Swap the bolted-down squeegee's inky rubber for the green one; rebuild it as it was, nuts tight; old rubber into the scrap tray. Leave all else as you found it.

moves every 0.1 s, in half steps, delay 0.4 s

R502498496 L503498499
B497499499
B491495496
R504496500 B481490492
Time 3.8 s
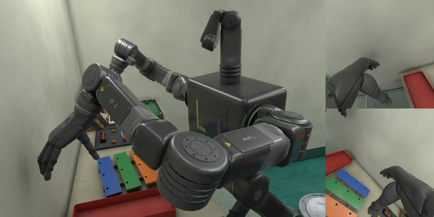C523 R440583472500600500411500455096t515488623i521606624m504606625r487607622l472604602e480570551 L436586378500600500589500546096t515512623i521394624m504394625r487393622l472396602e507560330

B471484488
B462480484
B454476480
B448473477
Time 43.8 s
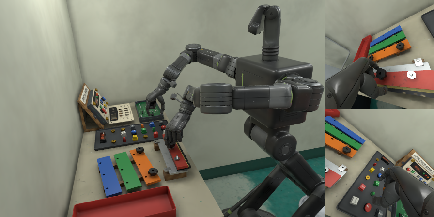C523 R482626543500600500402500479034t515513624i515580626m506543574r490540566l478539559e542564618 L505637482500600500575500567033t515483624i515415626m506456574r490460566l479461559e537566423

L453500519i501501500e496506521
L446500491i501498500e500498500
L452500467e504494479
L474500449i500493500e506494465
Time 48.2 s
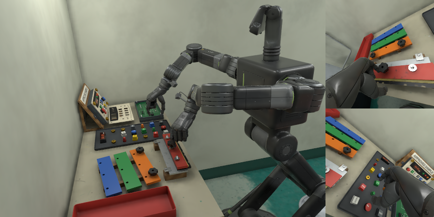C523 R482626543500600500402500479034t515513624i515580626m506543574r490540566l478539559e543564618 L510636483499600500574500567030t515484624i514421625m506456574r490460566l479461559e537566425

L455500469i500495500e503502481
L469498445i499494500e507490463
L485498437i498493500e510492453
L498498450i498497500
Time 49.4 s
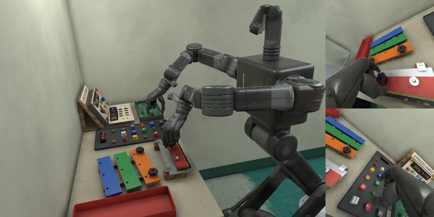C523 R482626544500600500402500479034t515513624i515580626m506543574r490540566l478539559e543564618 L500636481500600500574500567029t515484624i515422625m506456574r490460566l479461559e537568423

L504498497500544500500t500496500i500505500
Lt500496500i500505500
Lt500496500i500506500
Lt500496500i500506500
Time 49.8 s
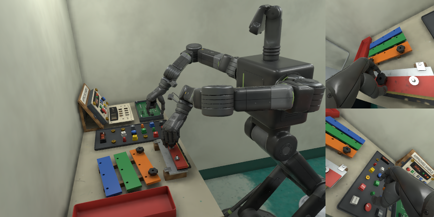C523 R482626543500600500402500479034t515513624i515580626m506543574r490540566l478539559e543564618 L500636481500600500578500562025t515481624i515425625m506456574r490460566l479461559e537567422

L502498501500498500500t500498499i501504499
L503498499500496500500t500492498i501509497m500500498r500500498l500500499
L503498499502484501500t501485496i502515495m500500497r500500497l501500497
L503496499502472501500t501483496i502517495m500500497r500500497e493500523
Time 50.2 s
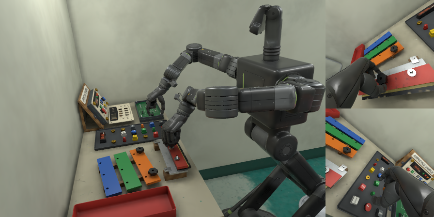C523 R482626543500600500402500479034t515513624i515580626m506543574r490540566l478539559e543564618 L500636481500600500589500546018t515477625i515430626m507456574r490460566l479461559e539567417

L503496499500462500500m500500497r500500497l501499497
L502494501500460500500m500500497r500500497
L503496499500458500500m500500497r500500497l500500498
L503496499500458500500m500500497r500500497l500500498
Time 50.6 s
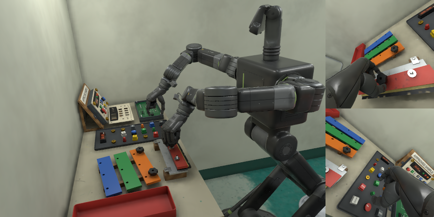C523 R482626544500600500402500479034t515513624i515580626m506543574r490540566l478539559e543564618 L500636481500600500587500549016t515476624i515432625m507456572r490460564l479461558e538567418

L503496499500460500500
L501494498500462500500t502484496m500500497r500499497l500499498
L503494499500474500500e496502522
Lm500500497l500499498
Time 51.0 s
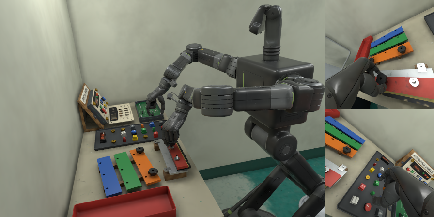C523 R482626544500600500402500479034t515513624i515580626m506543574r490540566l478539559e543564618 L500635481500600500571500570016t515475624i515432625m507456568r490460561l479460555e537568424

L503498499
Lt501484496m500499498r500499499
hold
L497488496500498500500e501486503
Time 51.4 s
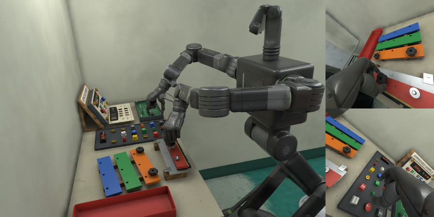C523 R482626544500600500402500479034t515513624i515580626m506543574r490540566l478539559e543564618 L500635481500600500552500586016t515475624i515432625m507456565r490459558l478459553e535570429

L490474493500494500500r499499499e502466510
L474470485500484500500e503460513
L455482478500474500500e498492517
L441498471500466500500e494532517
